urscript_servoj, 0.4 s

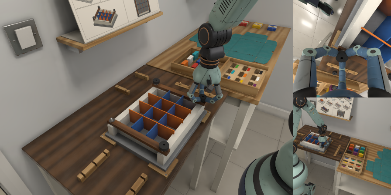R joints 28 11 133 6 29 -31, 287 -165 82, 0 -1 -100, 100 -5 0, 21, tips 0 -19 131, 16 9 131, -16 10 132. Torso joints 279. Base. Camera 115 436 554, 46 -65 -61, -82 -57 -2
servoj([0.4947, 0.1991, 2.3240, 0.1110, 0.4988, -0.5412])
rq_move(216)
set_thumb([0.000, -0.019, 0.131])
set_index([0.016, 0.009, 0.131])
set_middle([-0.016, 0.010, 0.132])
set_torso([0.279])
set_base([0.000, 0.000, 0.0000])

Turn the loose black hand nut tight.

servoj([0.4956, 0.1956, 2.3233, 0.1049, 0.5070, 0.4281])
rq_move(243)
set_thumb([0.000, -0.003, 0.120])
set_index([-0.007, -0.003, 0.111])
set_middle([0.007, -0.004, 0.111])
set_base([0.000, 0.000, -0.0001])
